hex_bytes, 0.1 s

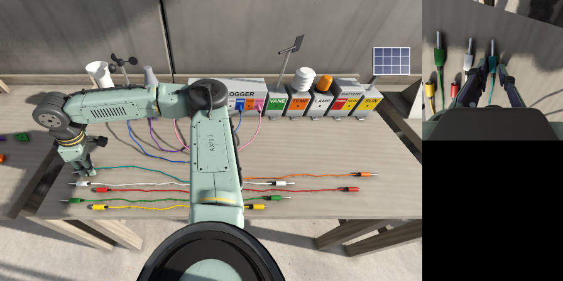R -411 541 331, -17 98 -4, -24 0 97, 23. Base. Head 0 50. Camera 563, 0 77 64, 100 0 0

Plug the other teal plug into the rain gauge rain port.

800800800800800800FEE800800800800800
